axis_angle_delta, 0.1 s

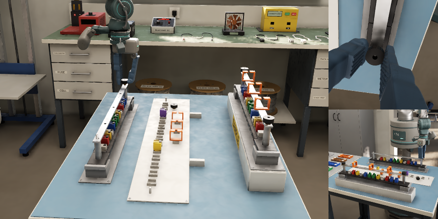R 435 374 107, 0 -1 -100, -100 -7 0, 22. Base. Camera 874 -800 504, -22 90 -38, 97 24 1

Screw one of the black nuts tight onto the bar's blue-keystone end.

position: 0.1 0.6 -0.2; rotation: 0.01 0.00 -1.00 29.1; gripper: 1.8
base: 0.0 0.0 0.0
